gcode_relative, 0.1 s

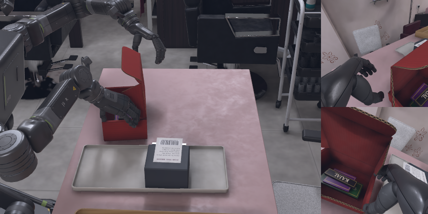R 471 -96 88, -3 30 -95, 100 8 -1, 79, tips 15 -1 124, 21 95 125, 4 93 125, -12 94 122, -27 94 107. L 539 159 159, 6 -46 -88, -97 17 -15, 55, tips 15 -12 124, 21 -83 125, 4 -82 125, -12 -83 121, -27 -81 111. Base. Camera 709 -1306 908, -7 84 -54, 100 7 -3

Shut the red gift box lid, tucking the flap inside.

T1 G91 G1 X0.0 Y0.0 Z0.0 A0.0 B0.0 C0.0 S79.9
T1 M100 (index) -0.1 -1.2 0.1
T2 G91 G1 X-5.4 Y-5.3 Z1.4 A1.0 B-3.2 C-0.7 S55.7
